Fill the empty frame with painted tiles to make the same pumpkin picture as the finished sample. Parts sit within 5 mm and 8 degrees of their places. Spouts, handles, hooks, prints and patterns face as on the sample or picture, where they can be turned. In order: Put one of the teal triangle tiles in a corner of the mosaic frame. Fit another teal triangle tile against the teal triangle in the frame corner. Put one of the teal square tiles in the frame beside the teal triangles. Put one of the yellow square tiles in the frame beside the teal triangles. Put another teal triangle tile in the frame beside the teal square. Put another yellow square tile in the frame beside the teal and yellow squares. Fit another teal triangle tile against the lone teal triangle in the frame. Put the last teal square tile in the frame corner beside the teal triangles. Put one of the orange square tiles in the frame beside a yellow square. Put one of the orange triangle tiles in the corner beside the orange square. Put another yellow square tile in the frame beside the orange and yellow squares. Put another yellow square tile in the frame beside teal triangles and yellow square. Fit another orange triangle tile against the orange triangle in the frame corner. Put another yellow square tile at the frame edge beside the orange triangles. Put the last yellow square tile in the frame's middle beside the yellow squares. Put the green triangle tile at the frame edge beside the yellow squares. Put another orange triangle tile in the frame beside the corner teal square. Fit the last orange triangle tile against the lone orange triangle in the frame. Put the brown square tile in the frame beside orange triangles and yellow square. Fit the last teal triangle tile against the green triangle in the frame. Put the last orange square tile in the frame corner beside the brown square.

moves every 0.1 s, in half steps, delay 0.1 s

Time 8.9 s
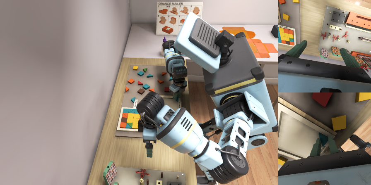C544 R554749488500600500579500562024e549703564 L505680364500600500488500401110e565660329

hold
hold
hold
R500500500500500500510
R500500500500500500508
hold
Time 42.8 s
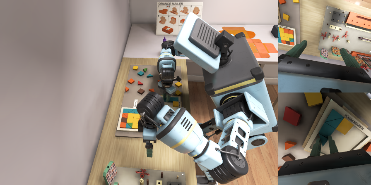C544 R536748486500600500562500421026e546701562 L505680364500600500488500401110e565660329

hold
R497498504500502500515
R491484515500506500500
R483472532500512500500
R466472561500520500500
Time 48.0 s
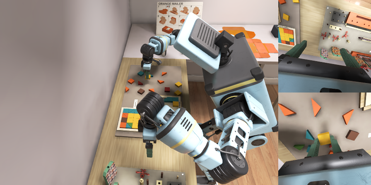C544 R510739534500600500482500402035e565694587 L505680364500600500488500401110e565660329

R555500402
R555498402500498498500
R557500402
R556500404498496500500
R554500404498496500500
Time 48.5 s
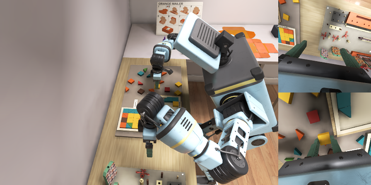C544 R525739508500600501485501401035e556696577 L505680364500600500488500401110e565660329

R554502404e455502430
R554506405500498500500
R551510411
R539516433498498498500
R523514459
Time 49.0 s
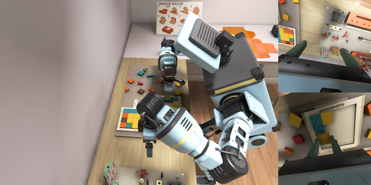C544 R539740482499600501487501401035e544698558 L505680364500600500488500401110e565660329

R509510481498498500500
hold
hold
hold
R495500505
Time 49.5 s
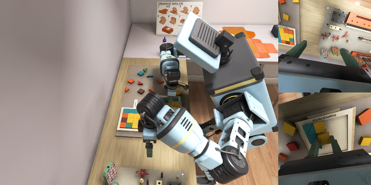C544 R542743477500600500488500401035e542700553 L505680364500600500488500401110e565660329

R492500509
R493506507500502500500
R497512504
R500514500
R500514500
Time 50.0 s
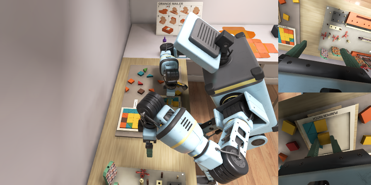C544 R541744478500600500488500401035e543701554 L505680364500600500488500401110e565660329

R502516500
R502516502
R504510503
R504506503
R502502502
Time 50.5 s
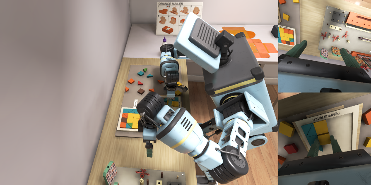C544 R541748478500600500488500401035e544703555 L505680364500600500488500401110e565660329

hold
hold
hold
R500500500500500500510
R500500500500500500508
hold
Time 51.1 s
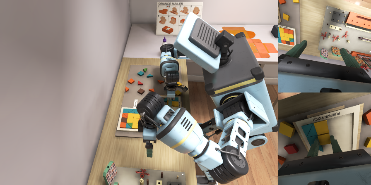C544 R541748479500600500488500401042e544703555 L505680364500600500488500401110e565660329

hold
R497492508500498500493
R492478523500496500500
R482470550500496500500
R469474580502494500500
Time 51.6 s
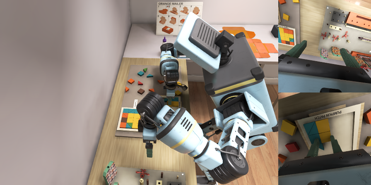C544 R541746481500600500489500401036e544702557 L505680364500600500488500401110e565660329

R461482599502492500500e545478586
R460490605500492500500e553480586
R459494605500492500500e556484578
R459498603500492500500e558488568
R459500603502494500500
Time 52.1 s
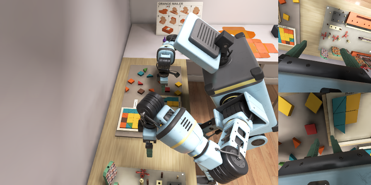C544 R531741506500600500496500400036e556696578 L505680364500600500488500401110e565660329

R461502603502494500500
R460500605502492500500
R460500605500492500500
R461502603500492500500
R461504599502492502500
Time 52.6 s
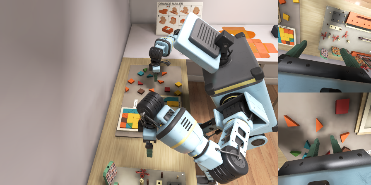C544 R521741534501600500502500400036e571694591 L505680364500600500488500401110e565660329

R466506582502494502500e524492516
R479510555502494500500e516496511
R489510531e509500506
R494506511e504498503
R498502502500500500500
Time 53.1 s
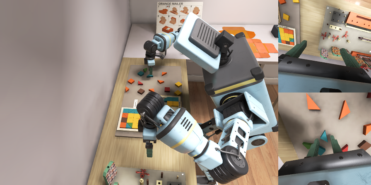C544 R514743552500600500508500400036e577694595 L505680364500600500488500401110e565660329

hold
hold
hold
R498512502
R493524505
R495532505
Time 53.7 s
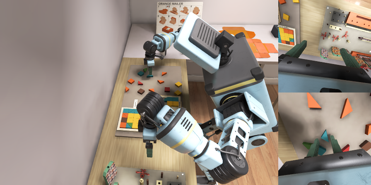C544 R513745553500600500508500400036e577694595 L505680364500600500488500401110e565660329

R498530502
R500520500
R500508500
hold
hold
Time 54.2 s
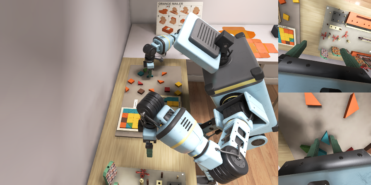C544 R512750553500600500508500400036e577696595 L505680364500600500488500401110e565660329

R500500500500502500480
hold
R500500500500500500500
hold
hold
R500500500500500500491
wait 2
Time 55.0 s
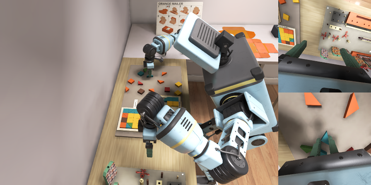C544 R512750553500600500507500400024e577696595 L505680364500600500488500401110e565660329

R505478485500494500500
R512458463500486500500
R519456434500480500500
R527468411500476500500
R531478398500474500500e460494473
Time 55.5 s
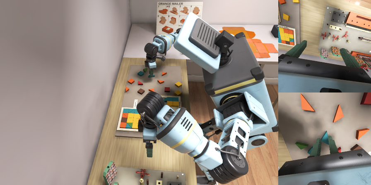C544 R515743543500600500518500402024e575694593 L505680364500600500488500401110e565660329

R531484396500474500500
R531488396498474500500
R533492396498474498500
R533496398500474498500
R531500398500474500500e445502440
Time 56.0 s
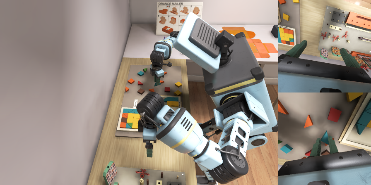C544 R524739515500600500542500409024e562695583 L505680364500600500488500401110e565660329

R531506400498474500500e448502437
R530510406498476500500
R522514429500480500500
R513512458500484500500
R505508481
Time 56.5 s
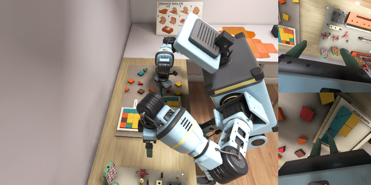C544 R531742492500600501560501420024e549696567 L505680364500600500488500401110e565660329

hold
hold
hold
R498508500
R494514501
R496516501
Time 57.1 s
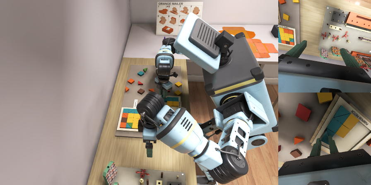C544 R531743491500600500562500421024e548697565 L505680364500600500488500401110e565660329

R498516500
R502516500
R504514501
R506510501
R508506501
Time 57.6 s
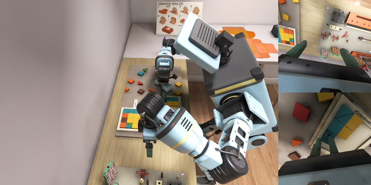C544 R531747491500600500562500421024e548700565 L505680364500600500488500401110e565660329

R506504501
hold
hold
hold
R500500500500500500510
R500500500500500500508
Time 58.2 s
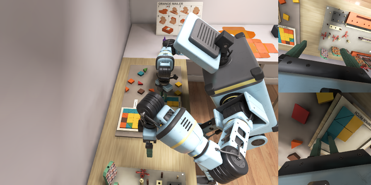C544 R532748491500600500562500421024e549700566 L505680364500600500488500401110e565660329

hold
hold
R494492509500500500515
R488476522500498500500
R476470547
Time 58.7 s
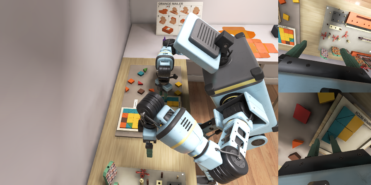C544 R531747492500600500562500421041e549700566 L505680364500600500488500401110e565660329

R461474575500496502500
R450482593500494500500
R447490599500494500500e544482556
R450496597500496500500e541486547
R450498597502496500500e538490541
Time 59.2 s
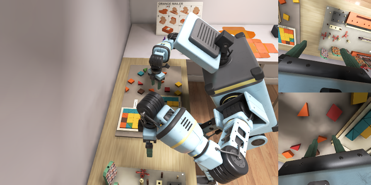C544 R520741514500600500565500424047e557695579 L505680364500600500488500401110e565660329

R450500597502496500500e533492534
R448500597500496502500e530490529
R450500597500496500500
R450500597502494500500
R450502595502494500500
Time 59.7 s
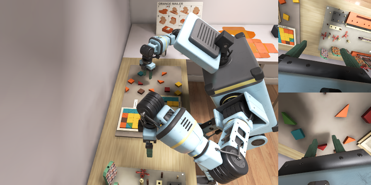C544 R507741540501600499568499427047e566693587 L505680364500600500488500401110e565660329

R450504593
R459506578502496502500
R473510552
R485510528500498500500
R494506511500498500500
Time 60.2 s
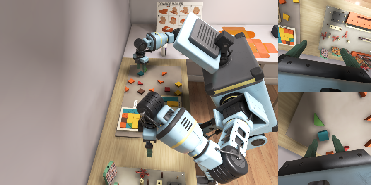C544 R497743560500600500571500429047e568693589 L505680364500600500488500401110e565660329

hold
hold
hold
R499510496
R497522493
R499532496
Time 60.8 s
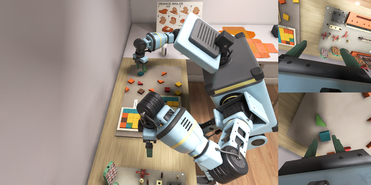C544 R496744560500600500571500430047e567693589 L505680364500600500488500401110e565660329

R500534498
R500524500e500502500
R500510500
hold
hold
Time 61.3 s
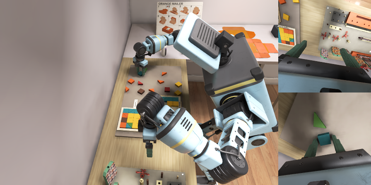C544 R496750560500600500571500430047e567695588 L505680364500600500488500401110e565660329

R500500500500502500480
hold
R500500500500500500500
hold
hold
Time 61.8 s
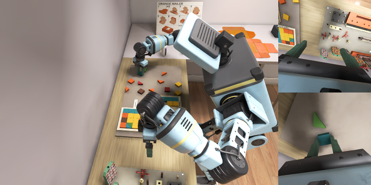C544 R496750560500600500571500429035e567695588 L505680364500600500488500401110e565660329

hold
R507478485500508500500
R514458466500518500500
R524454437500526500500
R537468413500530500500
R541478399500534500500
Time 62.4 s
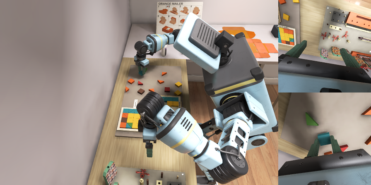C544 R499744553500600500562500422035e567694588 L505680364500600500488500401110e565660329

R541484397498534500500e477496480
R541490399498534498500
R541492399498534498500
R543496398498534498500
R543496400498534500500
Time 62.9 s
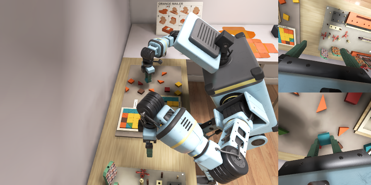C544 R510740526500600500535500406035e560694582 L505680364500600500488500401110e565660329

R541496399500534500500e461500455
R541498399500534500500
R541506401498534500500
R537516409498534500500
R527518432498528500500
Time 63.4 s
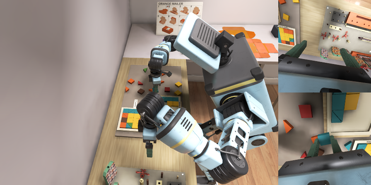C544 R520740499500600500505500400035e550695569 L505680364500600500488500401110e565660329

R517516458500520500500
R509508481500512500500
hold
R500500500
hold
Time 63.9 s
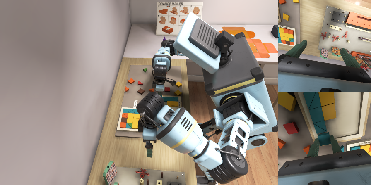C544 R525743488499600500488500401035e546698561 L505680364500600500488500401110e565660329

R498502502
R495506503
R493512507
R495516505
R498516502
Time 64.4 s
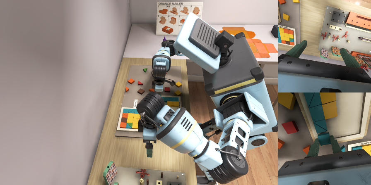C544 R524745489500600500489500401035e546699562 L505680364500600500488500401110e565660329

R502510500
R506508503
R505514505
R503520505
hold
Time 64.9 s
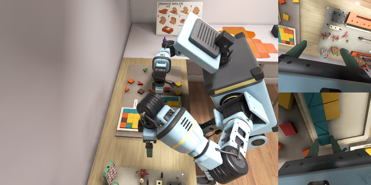C544 R525748490500600500489500401035e547701562 L505680364500600500488500401110e565660329

R500504500
hold
hold
R498500500500500500510
R498500500500500500508
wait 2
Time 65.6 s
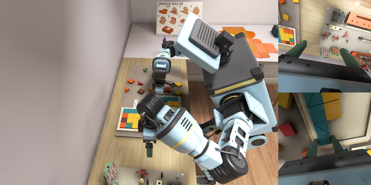C544 R524749490500600500489500401043e547702562 L505680364500600500488500401110e565660329

R500494500
R500484500
R495472505500496500504
R485466516500488500500
R468470533500478500500e507472521
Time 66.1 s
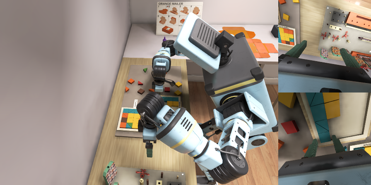C544 R524745491500600500491500400047e547700563 L505680364500600500488500401110e565660329

R449480552500470500500
R438490567500466500500
R434496570500466500500
R434500570500464500500
R434500570500464500500
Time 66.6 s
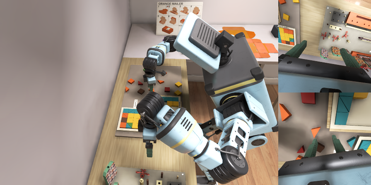C544 R509741506500600500519500402047e550695570 L505680364500600500488500401110e565660329

R434500570502464500500
R434502570502466502500
R434502568502466502500
R434500568500464502500e496486497
R434500568500464500500e491484490
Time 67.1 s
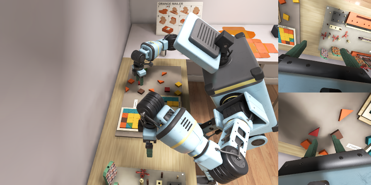C544 R492741525500600500550500413047e552694572 L505680364500600500488500401110e565660329

R436502567502464500500
R447506554502468500500
R463510539502474502500
R481510519500482502500
R493506507
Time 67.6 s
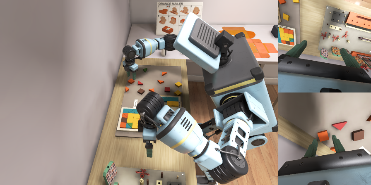C544 R478743539500600500572500430047e549692569 L505680364500600500488500401110e565660329

hold
hold
R500512498
R498524498
R498534498
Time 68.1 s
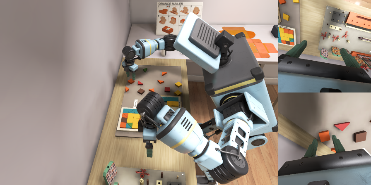C544 R478745539500600500573500432047e549692568 L505680364500600500488500401110e565660329

R498534500
R500524500
R500510500
hold
hold
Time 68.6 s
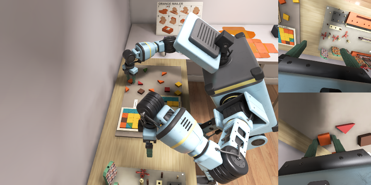C544 R477751539500600500573500432047e549696567 L505680364500600500488500401110e565660329

R500500500500500500480
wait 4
R500500500500500500491
hold
hold
R512478488500496500500
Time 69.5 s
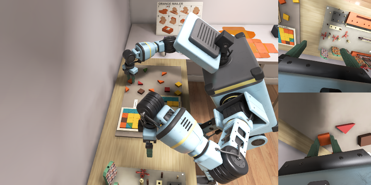C544 R477751539500600500573500432035e549696567 L505680364500600500488500401110e565660329

R527456474500490500500
R548454453500486500500e509478520
R568468434500484500500
R577478425500482500500
R577486424500480498500
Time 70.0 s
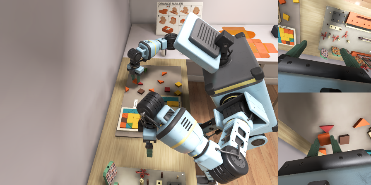C544 R489742527499600500580501440035e551692572 L505680364500600500488500401110e565660329

R577490424498480498500
R579492424498482498500e497500495
R579494424500482498500e493498491
R577496424500482500500e487500482
R577500424498482500500e484504475
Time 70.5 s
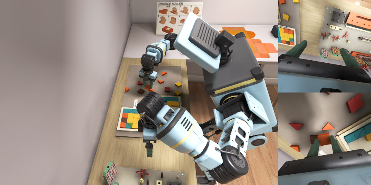C544 R510739507499600501589501455035e551692572 L505680364500600500488500401110e565660329

R577500424498482498500
R577498424500480498500
R577500424500480500500
R577500425498482500500
R577502425498482498500
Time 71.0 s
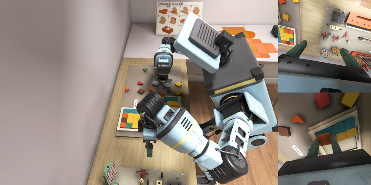C544 R530739487499600500596501472035e546694563 L505680364500600500488500401110e565660329

R575508427500482498500
R570514430500482500500e476508435
R553516448498484500500e484506449
R533516469498488500500
R514510486
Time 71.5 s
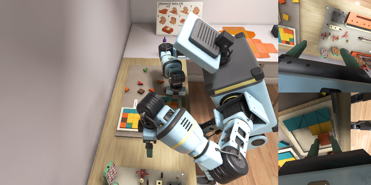C544 R547742470500600500599500487035e540696546 L505680364500600500488500401110e565660329

hold
R500500500
hold
hold
R498506498
R499514494
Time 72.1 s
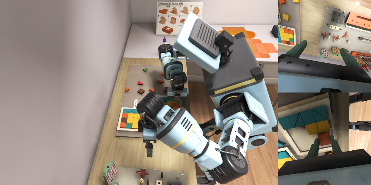C544 R549743469500600500599500488035e539697545 L505680364500600500488500401110e565660329

R501516494
R500514498
R502516502
R504516503
R504514503
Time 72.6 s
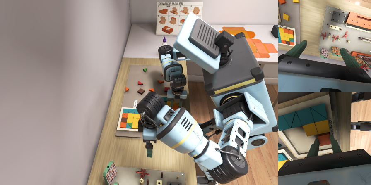C544 R549748468500600500599500488035e539699544 L505680364500600500488500401110e565660329

R504512503
R502508502
hold
hold
R500502502500500500510
